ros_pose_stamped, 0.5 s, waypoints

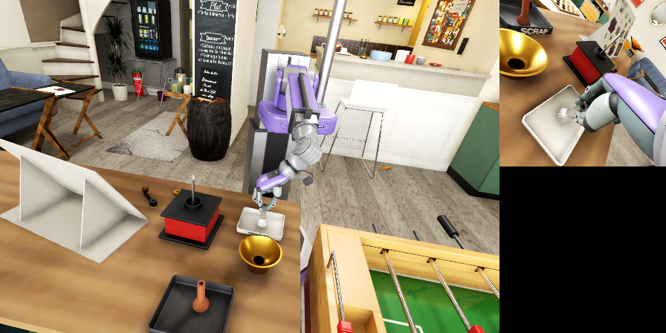R 554 -216 80, 0 0 -100, -6 -100 0, 8, tips 16 35 121, 24 59 122, 6 57 123, -8 28 67, -17 31 57. Base. Camera 1230 -431 612, -85 19 -48, 16 98 10
pose: {position: {x: 0.5541, y: -0.2164, z: 0.0805}, orientation: {x: 1.000, y: -0.030, z: -0.001, w: 0.002}}
gripper: {position: 0.0084}
thumb: {thumb_x: 0.0158, thumb_y: 0.0350, thumb_z: 0.1215}
index: {index_x: 0.0238, index_y: 0.0594, index_z: 0.1220}
middle: {middle_x: 0.0062, middle_y: 0.0574, middle_z: 0.1229}
ring: {ring_x: -0.0082, ring_y: 0.0284, ring_z: 0.0666}
little: {little_x: -0.0166, little_y: 0.0308, little_z: 0.0572}
base: {forward: 0.0000, left: 0.0000, turn_left: 0.000}

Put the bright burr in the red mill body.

pose: {position: {x: 0.5493, y: -0.2267, z: 0.1439}, orientation: {x: 1.000, y: -0.029, z: -0.001, w: 0.002}}
gripper: {position: 0.0000}
thumb: {thumb_x: 0.0159, thumb_y: 0.0549, thumb_z: 0.1135}
index: {index_x: 0.0220, index_y: 0.0508, index_z: 0.1200}
middle: {middle_x: 0.0054, middle_y: 0.0459, middle_z: 0.1176}
ring: {ring_x: -0.0082, ring_y: 0.0284, ring_z: 0.0636}
little: {little_x: -0.0164, little_y: 0.0312, little_z: 0.0570}
